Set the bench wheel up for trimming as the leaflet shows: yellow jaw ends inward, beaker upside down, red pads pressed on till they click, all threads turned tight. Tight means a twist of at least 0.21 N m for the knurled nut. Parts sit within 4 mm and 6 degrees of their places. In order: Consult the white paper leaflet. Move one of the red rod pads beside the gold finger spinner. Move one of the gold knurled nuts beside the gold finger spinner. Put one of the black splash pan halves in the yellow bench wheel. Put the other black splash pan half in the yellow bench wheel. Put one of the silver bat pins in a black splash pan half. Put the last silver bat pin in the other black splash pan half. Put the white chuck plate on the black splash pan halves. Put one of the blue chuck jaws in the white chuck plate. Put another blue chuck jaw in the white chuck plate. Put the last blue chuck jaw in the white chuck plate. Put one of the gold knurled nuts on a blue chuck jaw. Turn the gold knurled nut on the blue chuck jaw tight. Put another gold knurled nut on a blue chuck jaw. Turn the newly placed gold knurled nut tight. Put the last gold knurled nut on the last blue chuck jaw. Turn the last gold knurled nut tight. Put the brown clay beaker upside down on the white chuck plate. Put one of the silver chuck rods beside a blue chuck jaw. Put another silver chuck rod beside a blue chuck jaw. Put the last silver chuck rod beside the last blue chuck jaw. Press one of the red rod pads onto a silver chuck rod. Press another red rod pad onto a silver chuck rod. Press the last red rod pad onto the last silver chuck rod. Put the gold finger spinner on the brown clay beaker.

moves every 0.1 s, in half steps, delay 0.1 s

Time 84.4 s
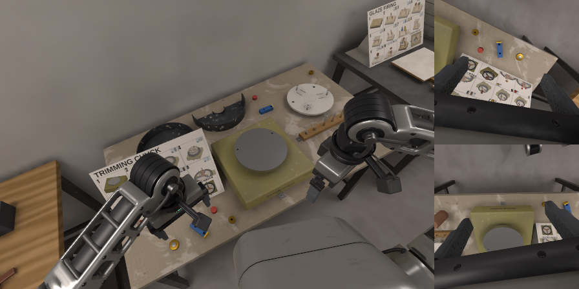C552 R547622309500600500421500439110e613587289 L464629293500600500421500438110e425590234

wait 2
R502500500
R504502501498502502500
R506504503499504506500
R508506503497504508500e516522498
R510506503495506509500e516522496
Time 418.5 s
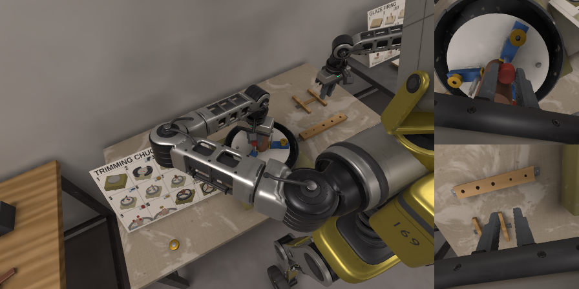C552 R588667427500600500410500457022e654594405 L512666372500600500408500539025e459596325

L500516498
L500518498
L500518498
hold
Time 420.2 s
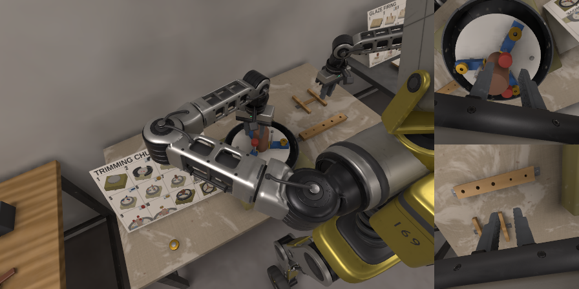C552 R588668427500600500410500457022e654593405 L510651372500600500404500529038e458588321

L454490490500430500500
L454494488500428500500
L452496488500428500500
L452496490500428500500e487492461
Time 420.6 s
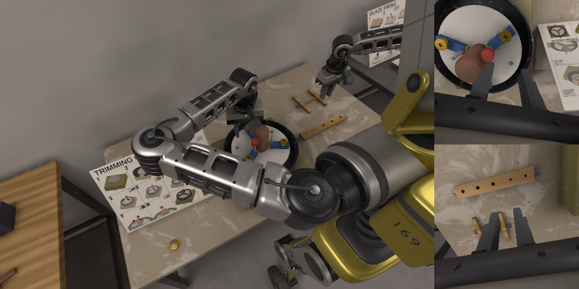C552 R588668427500600500410500457022e654593405 L500648369500600500402500478038e454589313

L452496490500428500500
L454494488500428500500
L452496488500428500500
L452496490500428500500
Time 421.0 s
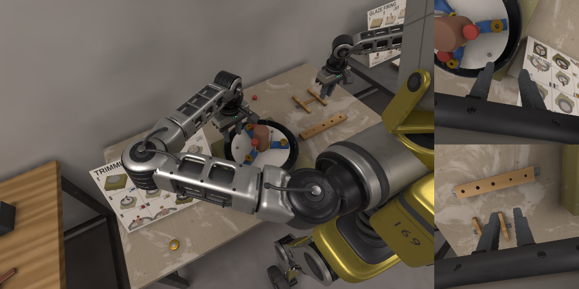C552 R588668427500600500410500457022e654593405 L490647367500600500427500431038e452588305

L452496488500428500500
L454496488500428500500
L452496488500428500500
L452496488500428500500
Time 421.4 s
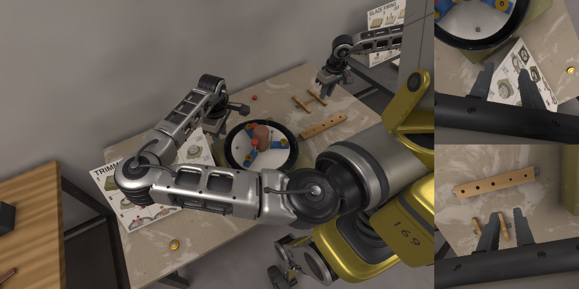C552 R588668427500600500410500457022e654593405 L480646365500600500473500404038e451589297

L452496488500428500500e499492474
L452494488500428500500e499494476
L454494490500430500500
L452496488500430500500
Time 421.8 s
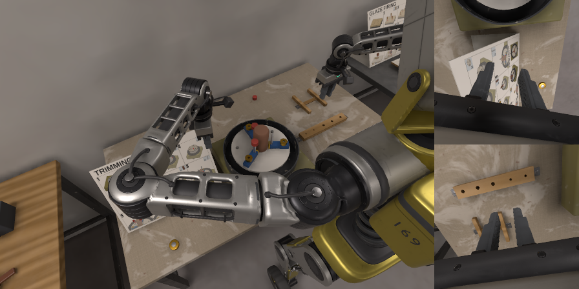C552 R588667427500600500410500457022e654593405 L470645362500600500526500403038e450588292

L452496488500428500500
L452494490500428500500
L454496490500428500500
L454496488498428502500
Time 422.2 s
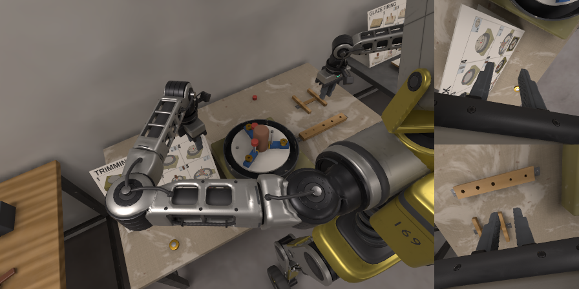C552 R588668427500600500410500457022e654593405 L460644360501600501571500430038e450589287

L452496488498428502500
L452494488500428500500
L452496488500428500500e501496490
L452496488500428500500e501494492
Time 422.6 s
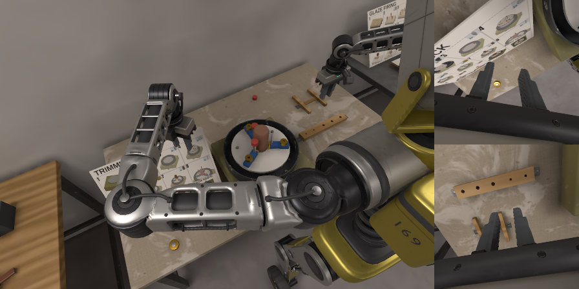C552 R588668427500600500410500457022e654593405 L449643357500600500597500476038e450589285

L454494490500428502500e501496492
L456494489500434502500
L473498493500458500500
L490500497
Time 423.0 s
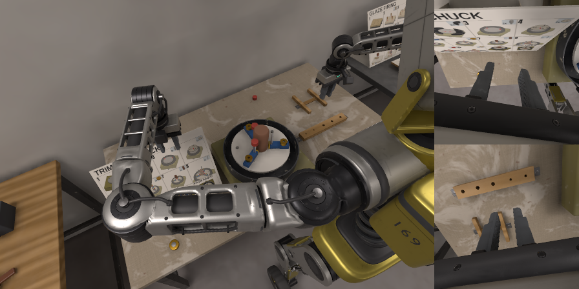C552 R588668427500600500410500457022e654593405 L440642355500600500597500525038e450589283

hold
hold
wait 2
R500498500
Re502506500 Le500506500
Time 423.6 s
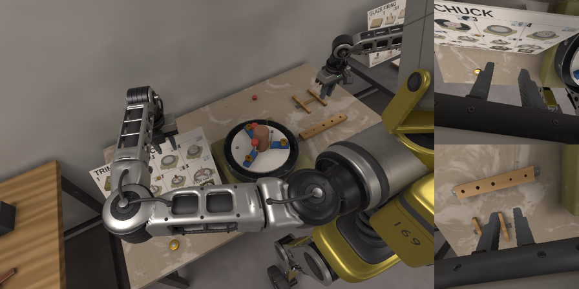C552 R588668427500600500410500457022e654593405 L440642355500600500596500527038e450589283

Re504510498 L500498500e500512500
Re504512498 Le500516500
Re504512498 Le500516502
Re504514498 Le500518502
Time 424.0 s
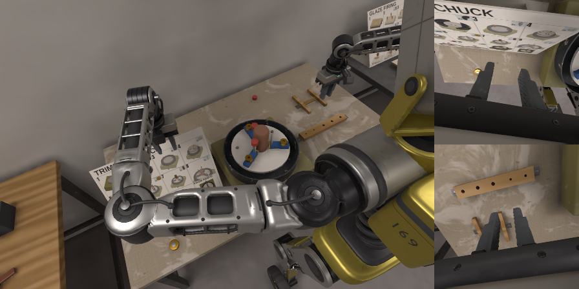C552 R588667427500600500410500457022e655596404 L440642355500600500596500527038e450592283

Re504516498 Le500520502
Re504518498 Le500522502
Re504520498 Le500524504
Re504522498 Le500526504
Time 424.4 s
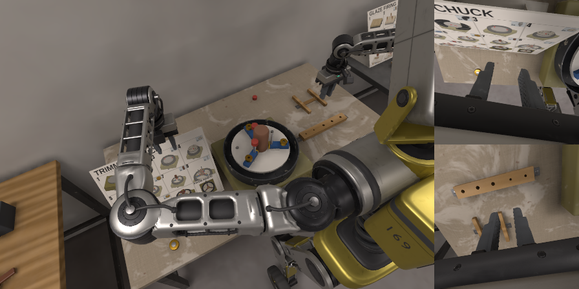C552 R588667427500600500410500457022e655599404 L439642355500600500596500527038e450597284

Re504522498 Le500524504
Re502520498 Le500522504
Re502520498 Le500522504
Re502518498 Le501522506
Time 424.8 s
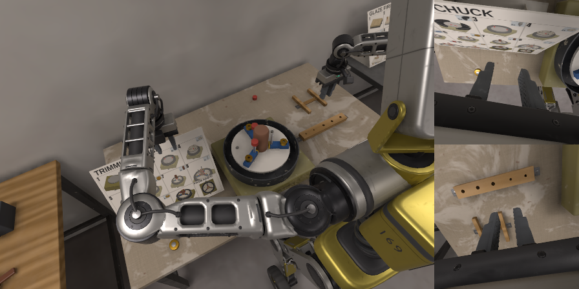C552 R588667427500600500410500457022e656604404 L440642355500600500596500527038e450602285

Re502518498 Le501522506
Re500520498 Le501522506
Re500520498 Le503522506
Re500524498 Le503526508
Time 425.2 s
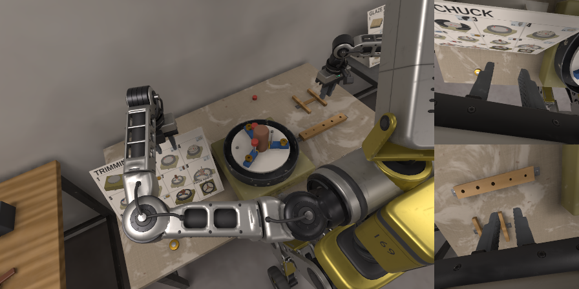C552 R588667427500600500410500457022e656608403 L439642355500600500596500527038e451607286

Re500528498 Le503528510
Re500528498 Le503528512
Re498528498 Le503528512
Re498528498 Le503528512
